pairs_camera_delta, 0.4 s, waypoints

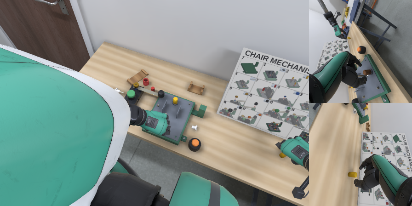R 493 184 811, 39 24 89, -59 -68 44, 23, tips 15 21 124, 15 73 125, 6 43 75, -10 40 66, -21 39 60. L 22 96 844, 20 12 97, -91 -34 23, 23, tips 15 -20 124, 15 -73 126, 6 -44 74, -10 -40 66, -22 -39 60. Base. Camera 1664, -1 -54 -84

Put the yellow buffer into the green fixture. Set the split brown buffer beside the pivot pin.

R: position x=+8 y=+7 z=+24 rotation rx=+0.0 ry=+0.2 rz=+0.4 grip=-1 thumb thumb_x=+0 thumb_y=+0 thumb_z=+0 index index_x=+0 index_y=+0 index_z=+0 ring ring_x=+0 ring_y=-1 ring_z=+0 little little_x=+0 little_y=+0 little_z=+0 | L: position x=+6 y=+3 z=+32 thumb thumb_x=+0 thumb_y=+0 thumb_z=+0 index index_x=-1 index_y=+0 index_z=-1 middle middle_x=+0 middle_y=+0 middle_z=+0 ring ring_x=+0 ring_y=+0 ring_z=+0 little little_x=+0 little_y=+0 little_z=+0 | base forward=+0 left=+0 turn_left=+0.0
